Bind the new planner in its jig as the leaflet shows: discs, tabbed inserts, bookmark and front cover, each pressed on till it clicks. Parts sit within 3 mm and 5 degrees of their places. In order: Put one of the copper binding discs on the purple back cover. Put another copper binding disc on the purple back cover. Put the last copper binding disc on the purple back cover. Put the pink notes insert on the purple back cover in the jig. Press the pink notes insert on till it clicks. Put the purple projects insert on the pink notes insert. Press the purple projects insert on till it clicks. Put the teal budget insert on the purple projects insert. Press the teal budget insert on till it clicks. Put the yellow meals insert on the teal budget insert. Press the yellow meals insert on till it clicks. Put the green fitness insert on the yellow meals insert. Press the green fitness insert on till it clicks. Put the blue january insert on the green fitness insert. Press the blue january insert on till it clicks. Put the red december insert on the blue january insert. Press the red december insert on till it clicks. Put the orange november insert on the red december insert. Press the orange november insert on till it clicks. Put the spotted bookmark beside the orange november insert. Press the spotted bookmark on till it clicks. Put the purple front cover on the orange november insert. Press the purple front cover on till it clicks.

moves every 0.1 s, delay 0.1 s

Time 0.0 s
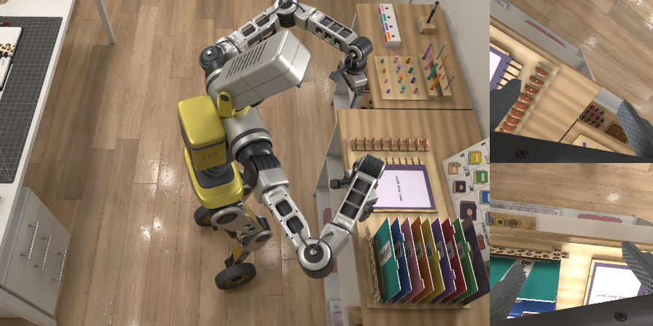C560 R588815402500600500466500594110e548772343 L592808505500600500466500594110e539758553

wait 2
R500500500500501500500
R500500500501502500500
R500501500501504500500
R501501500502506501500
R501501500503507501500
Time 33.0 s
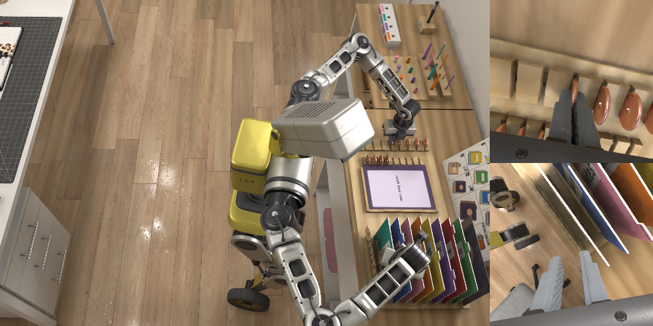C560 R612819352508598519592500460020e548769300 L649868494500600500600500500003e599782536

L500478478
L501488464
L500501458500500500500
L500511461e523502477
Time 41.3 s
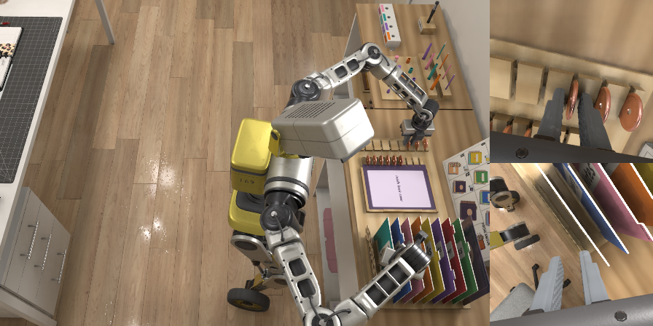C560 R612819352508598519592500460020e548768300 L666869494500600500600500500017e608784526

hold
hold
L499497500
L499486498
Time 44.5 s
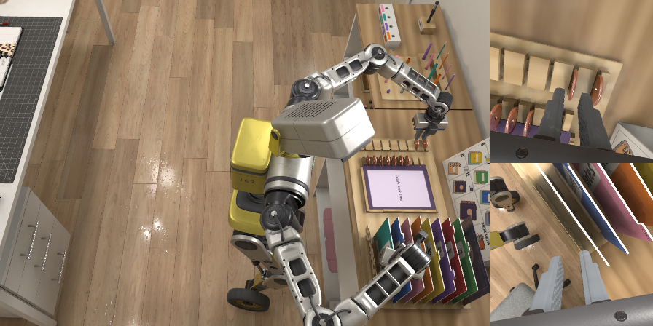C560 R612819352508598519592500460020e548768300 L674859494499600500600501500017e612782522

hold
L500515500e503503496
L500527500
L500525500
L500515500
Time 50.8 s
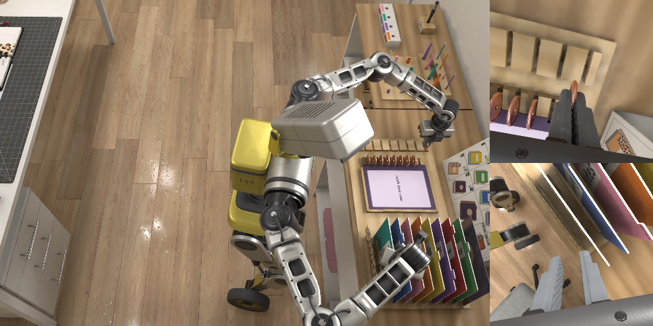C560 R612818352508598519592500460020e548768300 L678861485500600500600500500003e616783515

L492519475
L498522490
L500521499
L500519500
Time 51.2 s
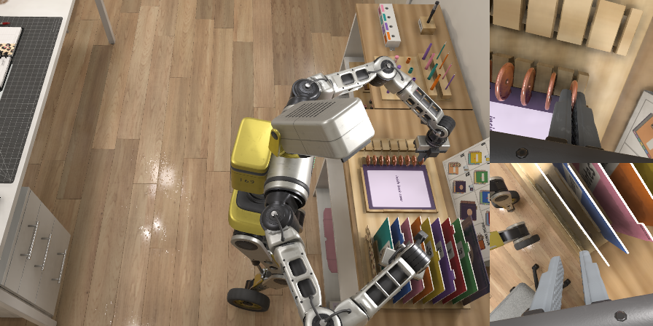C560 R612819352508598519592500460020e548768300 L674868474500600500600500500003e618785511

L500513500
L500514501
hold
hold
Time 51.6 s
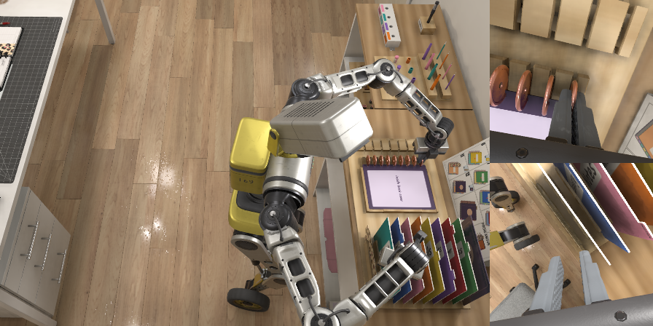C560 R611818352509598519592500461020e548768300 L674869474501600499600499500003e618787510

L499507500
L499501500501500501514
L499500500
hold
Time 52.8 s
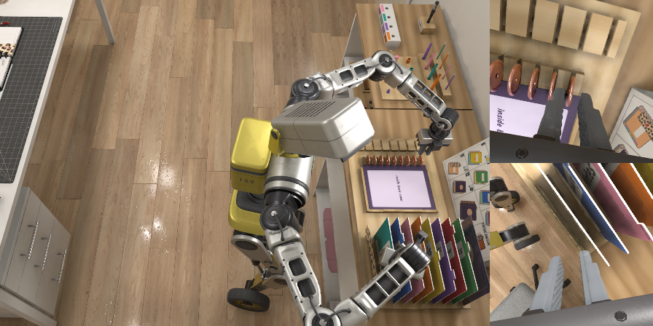C560 R612819352508598519592500460020e548768300 L674858476500600500600500500017e617781514

hold
hold
B500500504
B500500515
B500500531
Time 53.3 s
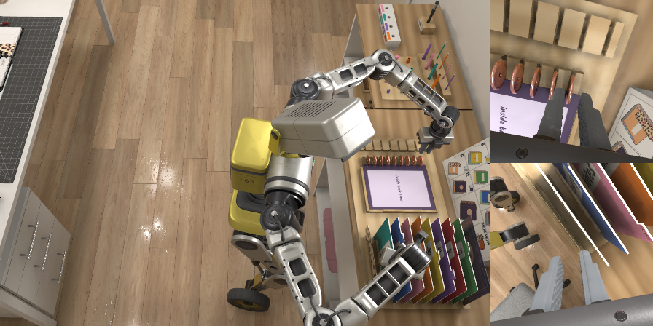C560 R612819352508598519592500461020e549768300 L674857477500600500600500500017e616780515

R501500501 L500501502 B500500546
B500500558
R500500501 L499500502500499500500 B500500566
R500500501 B500500568
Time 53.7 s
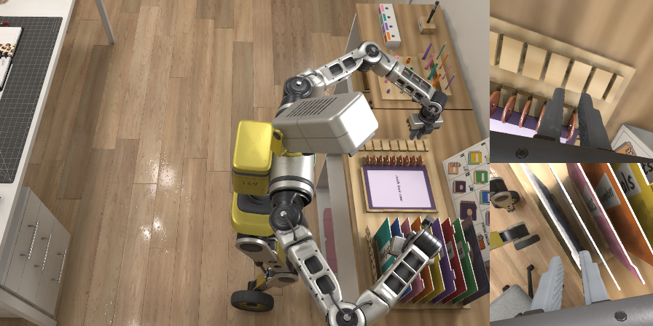C560 R621819364506598520596500473020e565768304 L666857496500600500599500513017e604780526

B500500566
B500500560
B500500550
B500500537
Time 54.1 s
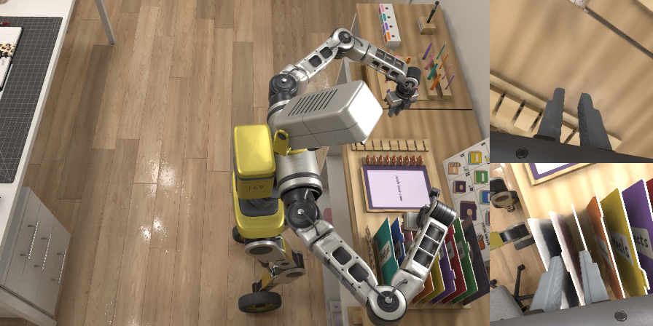C560 R632819384502598521600500493020e589768314 L649857522500600500594500534017e583780539

R500500499 L501500499 B500500521
hold
R500500498 L501500498500501500500
hold
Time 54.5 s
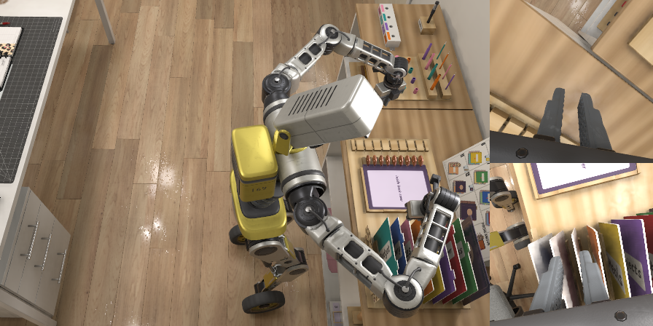C560 R635819392500598521600500500020e597768319 L642857531500600500591500540017e574780543

R499500500
hold
hold
hold
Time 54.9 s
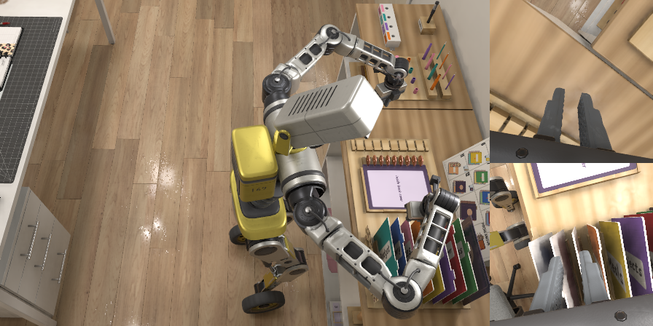C560 R634819392500598521600500500020e597768318 L643857531500600500592500539017e575780543

R501511485496500500500 L502500479496505499495
R502521470491499500500 L504500458493511498500
R502526464490499500500 L505500450492513498500
R503526465490499500500 L506501451492513498500
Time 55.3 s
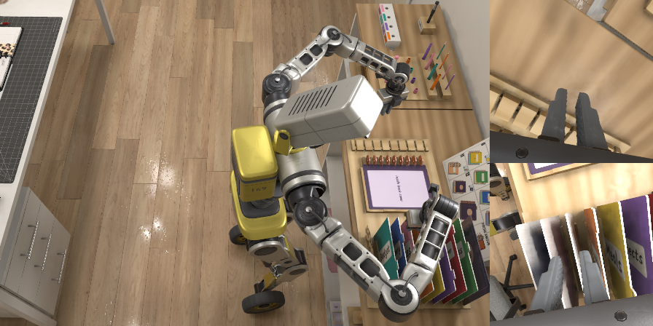C560 R635824383500599513600500501020e595770317 L644857519501600493596501530012e576781542

R502527468491500500500 L505501451491513499500
R501526470492500500500 L505500451491513499500
R500520479 L505500451491513498500
R500511490498500500480 L504500454492512498500
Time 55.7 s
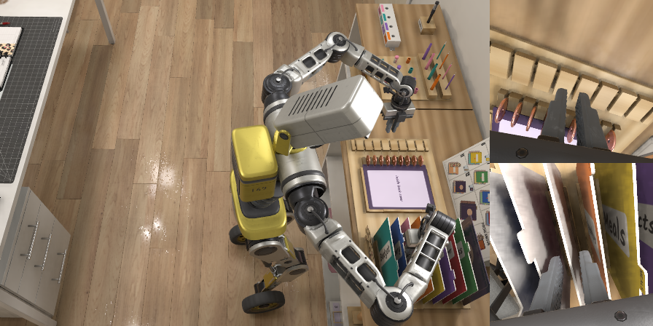C560 R636836370500600501600500501020e591774314 L646857498501598480599501510012e581784537

R500504497 L502500472495507499500
L501500491
hold
R500498500
R500479501
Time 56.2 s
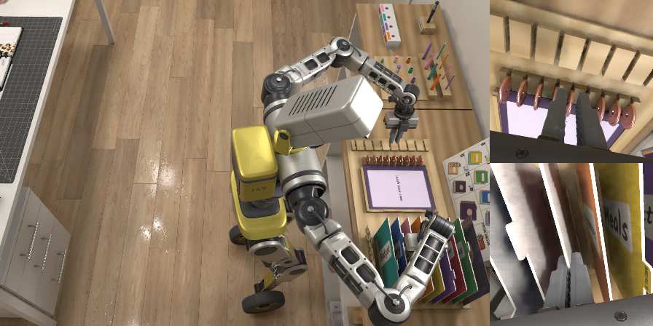C560 R636837369500600500600500501002e590774313 L647857488500597474600500501012e585785533

R500459506501500500500e500488501
R500458527506500500500e508485507
R500469548510500500500e518485515
R500478560512500500500e523489519
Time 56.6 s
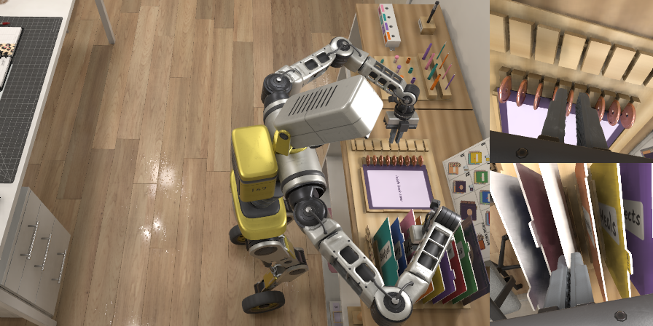C560 R635824373500600504600500501002e591770314 L647857488500597474600500501012e585785533

R500483563514500500500e523490521
R499485564515500500500e523491524
R500484565515500500500e522493524
R500484565514500500500e523495528
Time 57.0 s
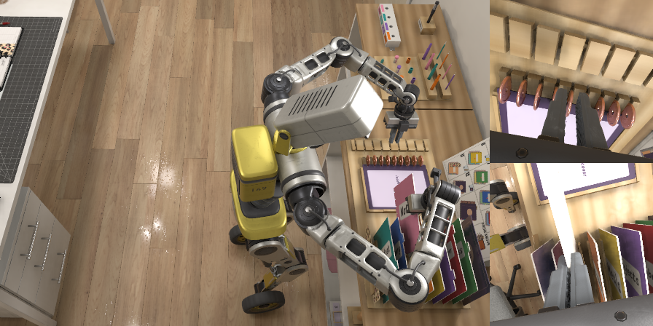C560 R635816400500597523600500501002e602766324 L647857488500597474600500502012e585785533

R501485563514502501500e522497529
R503494552512513506500e518498526
R507504539508524511500
R509511525505529514500
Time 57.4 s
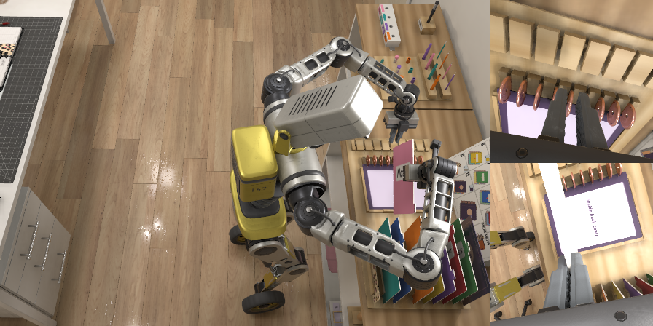C560 R635811426499591541600505493002e611764336 L647857488500597474600500502012e585785533

R510515515503530515500
R510516511502531516500
R510516511501531516500
R510515511501531516500
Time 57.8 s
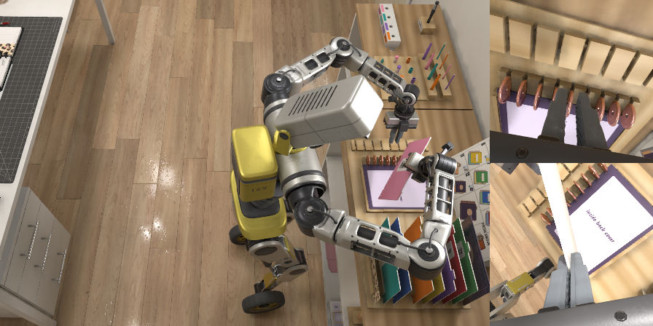C560 R639817434498589546583527452002e615765342 L647857488500597474600500502012e585785533

R510515511501531516500e505500511
R510515511501531516500e505499512
R510515511501530516500e505500512
R510518511501530516500e506504513
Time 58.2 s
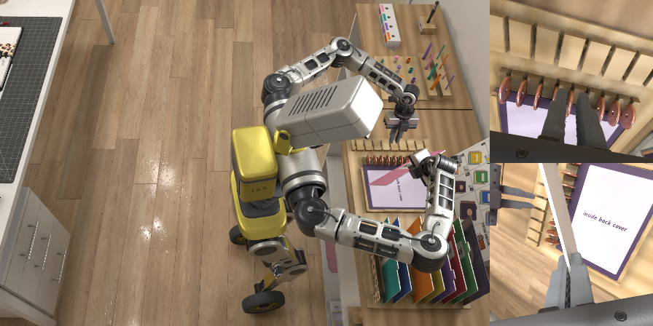C560 R644823440498588548544544422002e617766347 L647857488500597474600500502012e585786533

R509520512501528514500
R505523512501518509500
R502525511501507504500
R501516507
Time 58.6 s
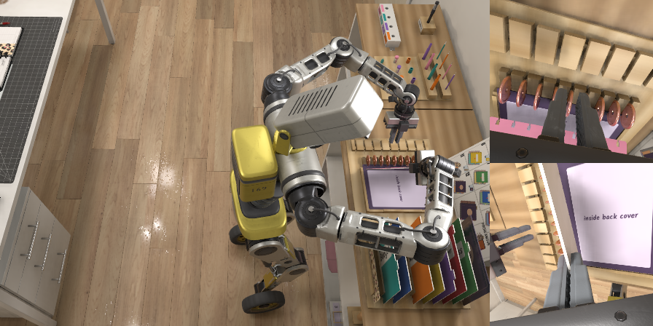C560 R647832445499587550503550413002e620768353 L647857488500597474600500502012e585785533

R500505502500500500500
hold
hold
R501502505500501500500
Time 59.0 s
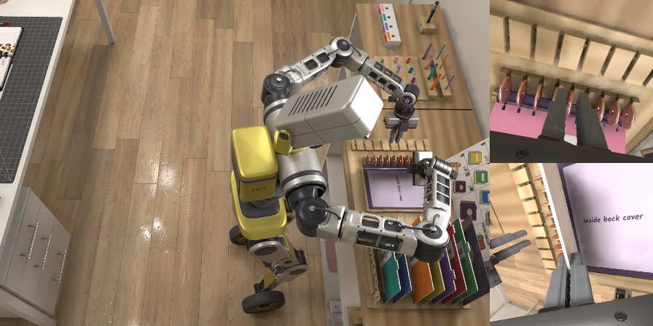C560 R647836446499587550501550413002e621770355 L647857488500597474600500502012e585785533

R502504509
R501505509
R500504507500500500540
R500502504500500500540
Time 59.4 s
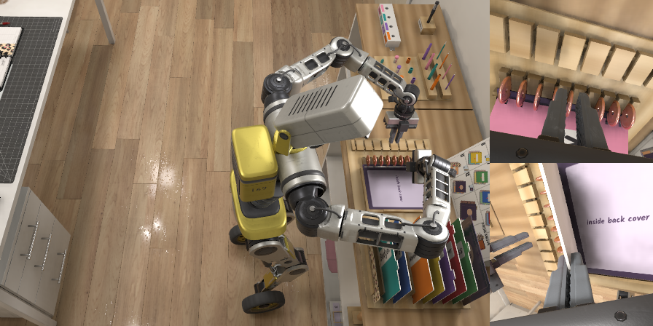C560 R648838449500587550500550413002e622771357 L647857488500597474600500502012e585785533

R501501502500500500540
R500500501500500500540
R500500500500500499540
R500499500500500499524
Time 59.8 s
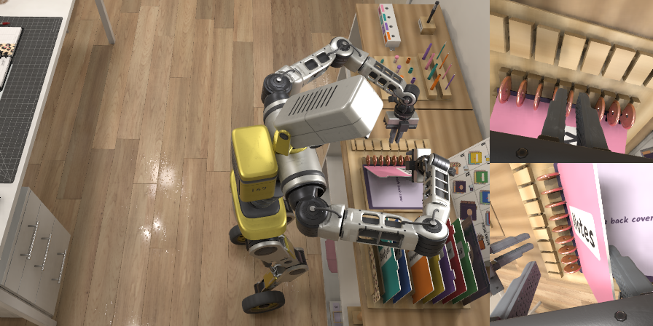C560 R648839451500587550500550413082e622772359 L647857488500597474600500502012e585785533

hold
R500500500
R500502499
R500513495
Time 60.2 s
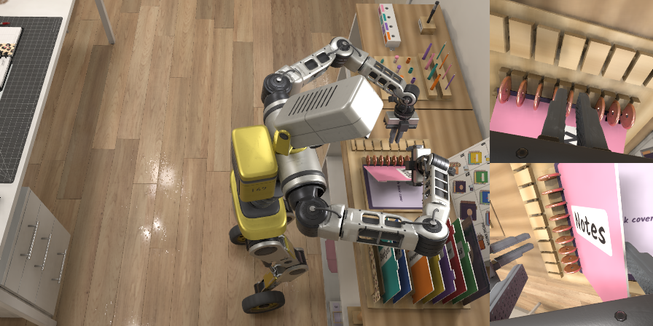C560 R648838451500587550501550413106e622771359 L647857488500597474600500502012e585785533

R500526490
R500535484
R500537481
R499534484
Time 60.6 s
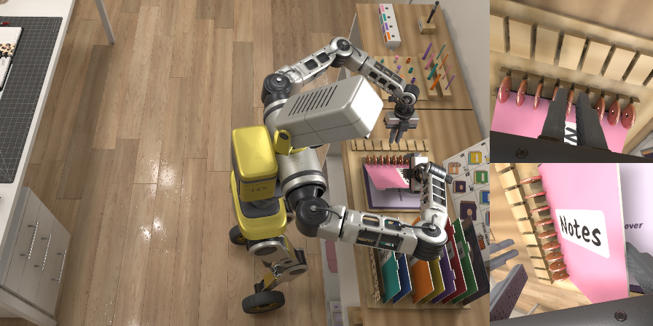C560 R648848446500587550501550413106e622776356 L647857488500597474600500502012e585785533

R500528489 L500502498501500500500
R500521493 L503509491507501500500
R500516494 L505517482514501500500
R501508491 L504523477517500500500
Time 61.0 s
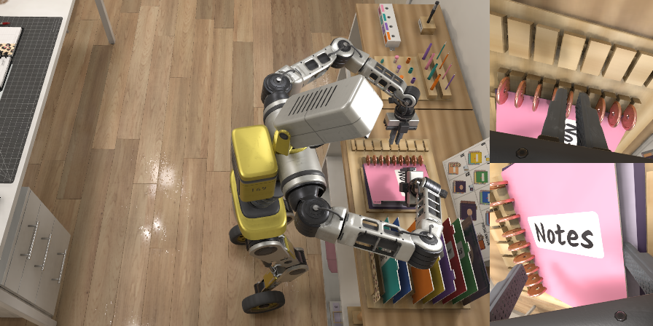C560 R648861441500587550501550413106e621783354 L647859486500598478600500501012e586786531

R500501487 L502526477516500500500
R500489487 L500524482510500500500
R500478490500498500460e497485489 L500518488
R502465494498488496460 L500510493e504503492
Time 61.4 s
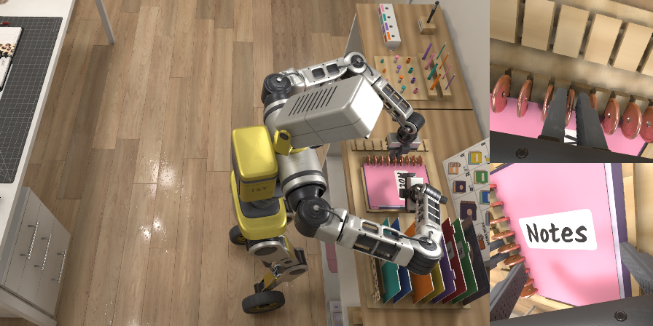C560 R648861436500587550501550413106e620783350 L649869477500600499600500501012e595788517

R503455496496478492460 L500503495
R505451497495473490460 L500499495
R505452497495472489465 L499499496
R505454495495471489500 L500495498
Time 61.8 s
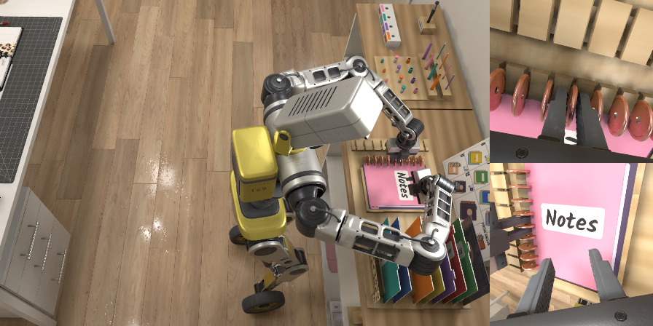C560 R649843434496589545529544415026e619774348 L649872474500600500600500501012e596788515

R506457491495471490500 L500490498
R507464483495472490500 L500492490
R508473474496472490500 L500498483
R510484462496472490500 L500505485
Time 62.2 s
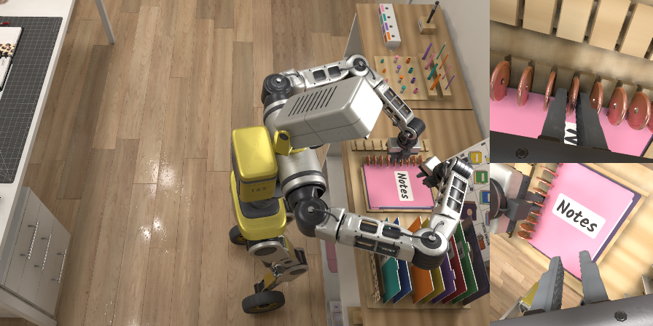C560 R652825430493593536569530434020e618767348 L648869472500600500600500501012e597787514

R511492454495472489500e490496479 L500510493
R511496450495473489500e488496477 L500513498
R511498448495473490500 L500513500
R512500447495473490500 L500515500
